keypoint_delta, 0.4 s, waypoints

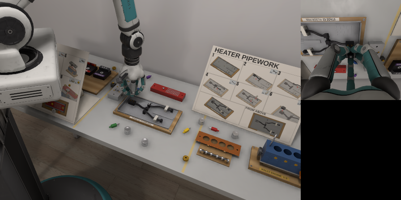R -46 649 840, 0 100 1, -19 -1 98, 20, tips 0 -15 146, 14 -5 145, 12 17 147, -12 15 146, -19 -6 146. Base. Camera 733, 4 64 77, 100 -6 0

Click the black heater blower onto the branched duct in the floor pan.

R499518492499500518506499488t499507496i494506496m491489493r508488492l513506493 B500500500
